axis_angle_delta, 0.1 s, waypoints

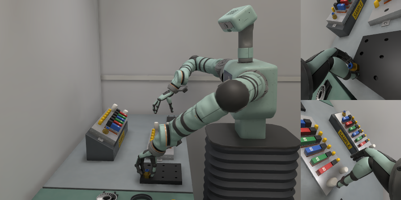R 377 -200 139, 0 0 -100, 97 26 0, 79, tips 12 -6 104, 17 85 105, 3 85 106. L 427 305 31, 0 0 -100, -86 51 0, 27, tips 13 -19 105, 18 -58 105, 4 -60 105. Base. Camera 344 1320 549, 7 -97 -22, -100 -7 0

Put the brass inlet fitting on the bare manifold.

right position: 0.0 -0.1 0.0; rotation: 0.39 -0.85 -0.36 0.1; gripper: 7.9; thumb: 0.0 0.0 0.0; index: 0.0 0.0 0.0; middle: 0.0 0.0 0.0
left position: 0.0 0.0 -0.1; rotation: 0.40 -0.35 0.84 0.5; gripper: 2.1; thumb: 0.0 -0.5 0.0; index: 0.0 -0.1 0.0; middle: 0.0 0.5 0.0
base: 0.0 0.1 0.0
